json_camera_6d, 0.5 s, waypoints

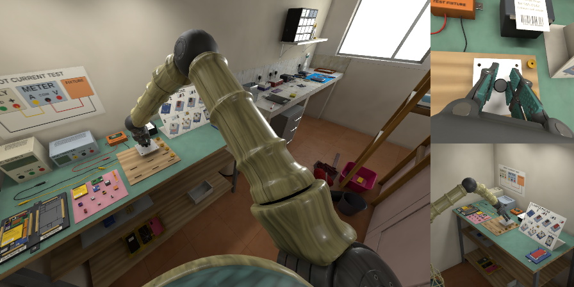R -429 -13 924, -22 36 91, 91 -26 32, 25. Base. Camera 636, 0 -78 -62
{"arm": {"position": [-0.429, -0.013, 0.924], "rotation": [-0.348, -0.898, 0.268, 0.911, -0.257, 0.323], "gripper": 0.025}, "base": [0.000, 0.000, 0.000]}

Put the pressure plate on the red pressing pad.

{"arm": {"position": [-0.352, -0.075, 0.917], "rotation": [-0.347, -0.899, 0.267, 0.911, -0.255, 0.324], "gripper": 0.015}, "base": [0.000, 0.000, 0.000]}
